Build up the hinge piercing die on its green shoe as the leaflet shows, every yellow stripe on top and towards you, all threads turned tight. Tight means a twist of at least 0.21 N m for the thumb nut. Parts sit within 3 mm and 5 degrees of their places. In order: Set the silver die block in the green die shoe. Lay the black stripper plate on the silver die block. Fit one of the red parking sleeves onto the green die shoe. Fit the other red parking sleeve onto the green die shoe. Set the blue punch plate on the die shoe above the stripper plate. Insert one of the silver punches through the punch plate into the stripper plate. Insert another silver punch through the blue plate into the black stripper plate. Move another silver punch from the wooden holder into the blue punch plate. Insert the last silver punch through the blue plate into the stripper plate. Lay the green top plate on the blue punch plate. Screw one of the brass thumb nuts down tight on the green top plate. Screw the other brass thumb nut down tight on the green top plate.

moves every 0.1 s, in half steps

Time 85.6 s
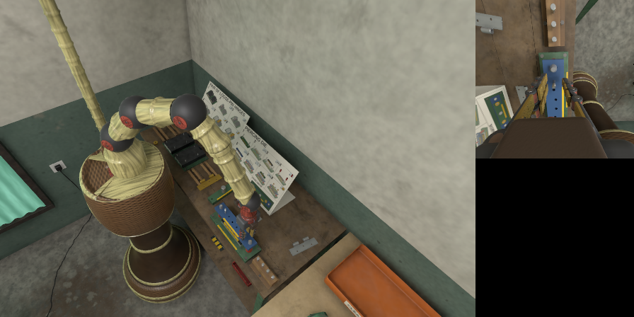C549 R520795398499600501421500439030e467637422

R573514400
R560528418
R538542445
R523546467
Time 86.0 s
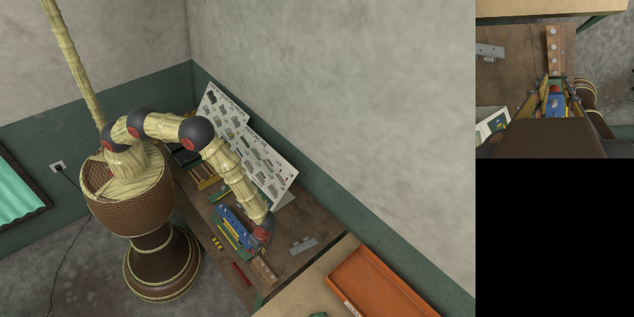C549 R531802382498600501421499439029e472649413

R508540488
R502528498
R498516502
R498508502
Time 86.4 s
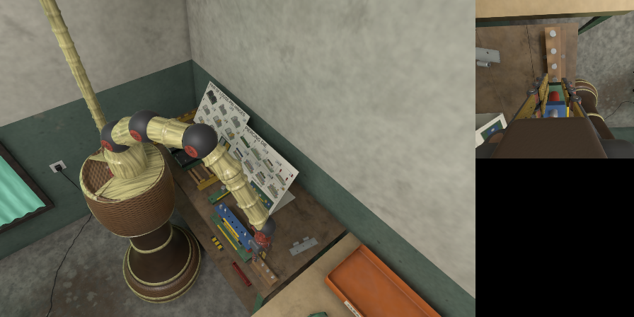C549 R532808381499600500421499439029e474655411

R498502500
hold
hold
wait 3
R498496502
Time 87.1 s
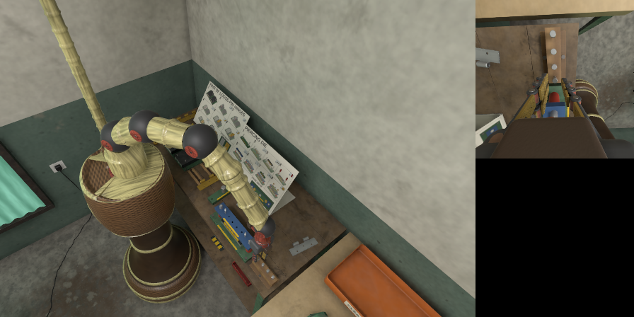C549 R532808381499600500421499439029e475656411

R498496504
hold
hold
hold
R496506498
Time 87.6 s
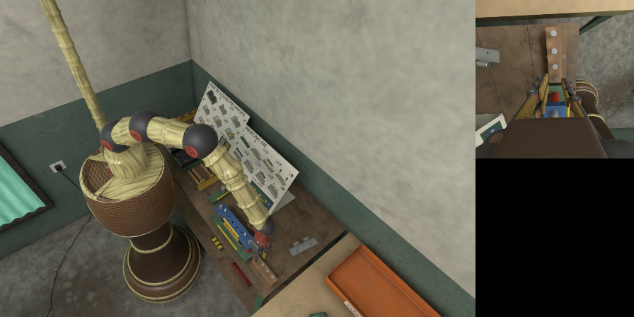C549 R532808381499600500421499439029e475656411

R494516498
R494520500500502500500
R496516500
hold
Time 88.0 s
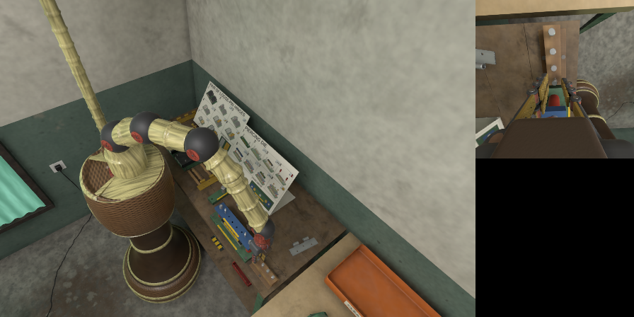C549 R532813381499600500420499439029e476659410

R496500500
hold
R496496502500500498470
hold
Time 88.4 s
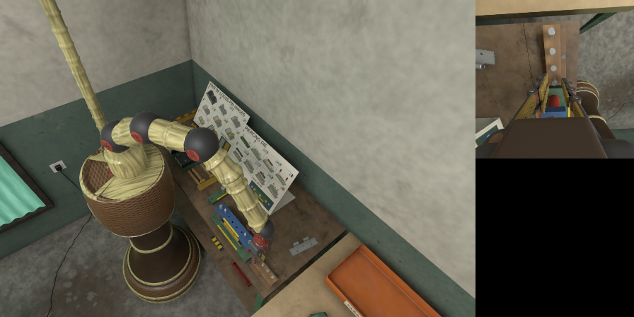C549 R532813381500600500420500439029e475659410

hold
hold
hold
hold
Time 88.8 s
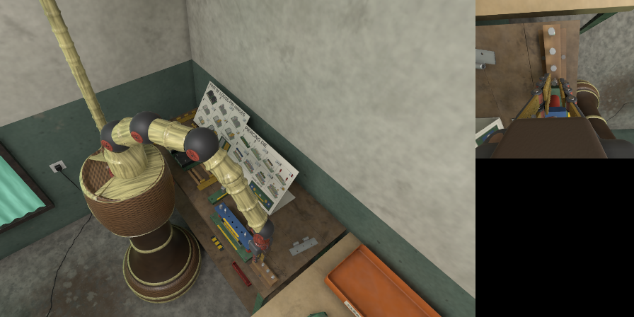C549 R532813381500600500420500439013e475659410

hold
hold
hold
hold
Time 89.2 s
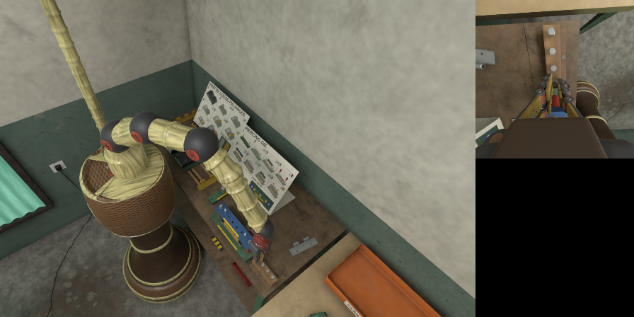C549 R532813381500600500420500439010e475659410

hold
hold
R498484500
R498468500
R498442500
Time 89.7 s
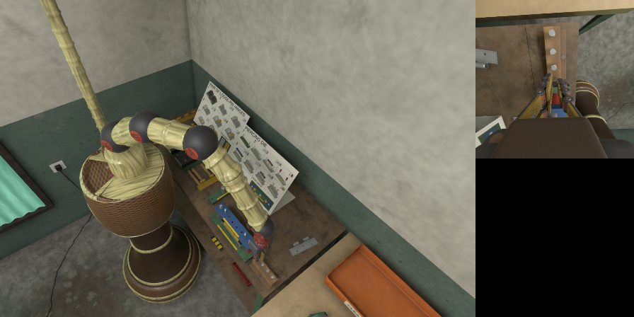C549 R532809381500600500420500439010e475657410

R496420504
R492394508
R485380518500500502500
R471380535
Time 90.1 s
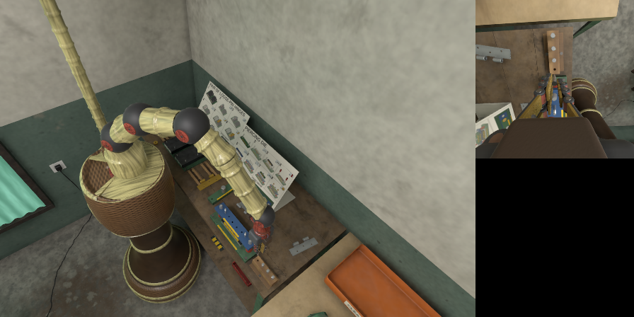C549 R530789383501600499420500439010e468642414

R457394553
R442420576
R433442592
R423466604
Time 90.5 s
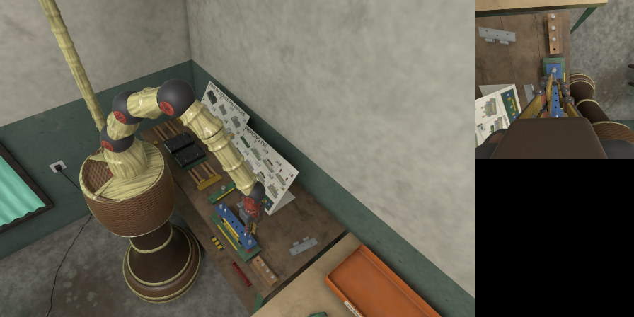C549 R519774399500600499420500439010e458625424

R419482606502498502500
R417498606
R421506602
R431520590502500502500
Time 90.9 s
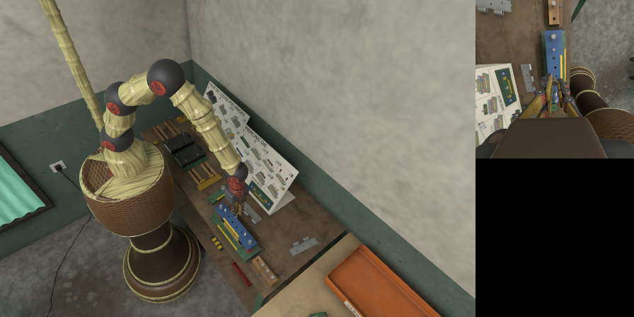C549 R504774419500600499421500439010e451617435

R442534574
R461546549
R479548527
R490538510
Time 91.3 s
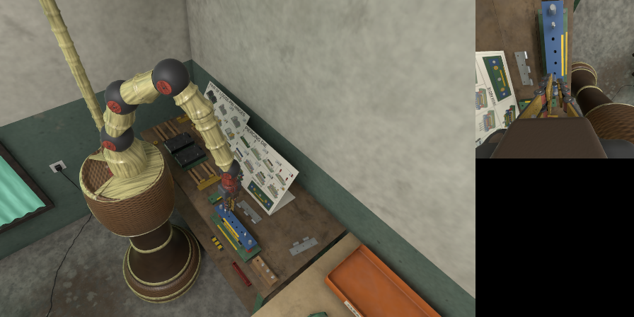C549 R498782428499600500421499439010e453619439

R496524502
R496512500500500500500
R496506502
hold
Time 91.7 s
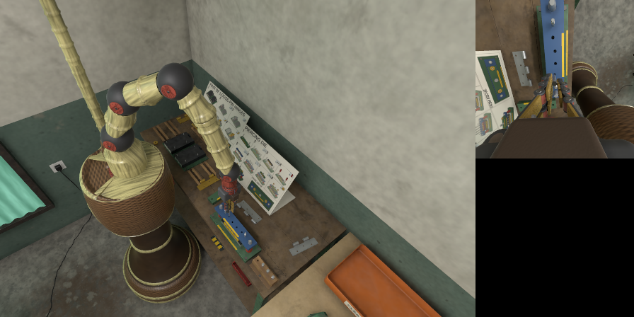C549 R498787428499600500421499439010e456622439

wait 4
R496498500
hold
hold
R498496500
hold
hold
hold
R496500502
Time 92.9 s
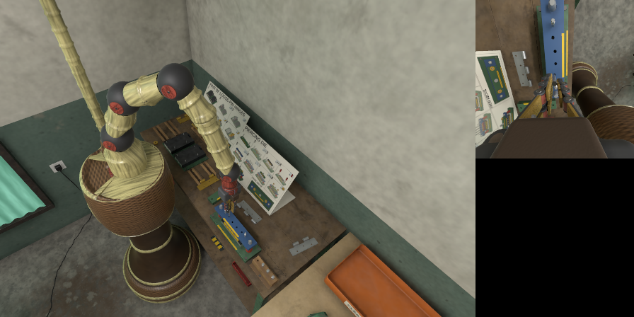C549 R498787428499600500421499439010e456622439

R496504502
R496508502
R498510502
R498510502
